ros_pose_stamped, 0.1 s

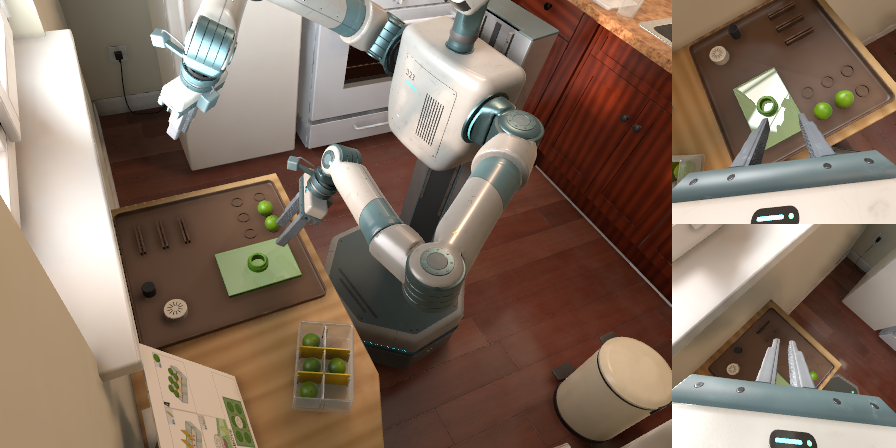R 707 -120 364, 18 -39 -90, -90 -44 1, 17. L 539 32 97, 42 -21 -88, -50 -86 -4, 54. Base. Camera 946 699 1041, -43 -50 -75, -83 55 11
right_pose: {position: {x: 0.7072, y: -0.1199, z: 0.3640}, orientation: {x: 0.828, y: -0.515, z: 0.185, w: 0.120}}
right_gripper: {position: 0.0167}
left_pose: {position: {x: 0.5394, y: 0.0323, z: 0.0966}, orientation: {x: 0.936, y: -0.256, z: 0.239, w: 0.046}}
left_gripper: {position: 0.0544}
base: {forward: 0.0000, left: 0.0000, turn_left: 0.000}

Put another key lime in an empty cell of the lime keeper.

right_pose: {position: {x: 0.7072, y: -0.1199, z: 0.3639}, orientation: {x: 0.828, y: -0.515, z: 0.185, w: 0.120}}
left_pose: {position: {x: 0.5114, y: -0.0393, z: 0.0915}, orientation: {x: 0.909, y: -0.327, z: 0.250, w: 0.069}}
base: {forward: -0.0001, left: 0.0002, turn_left: 0.000}
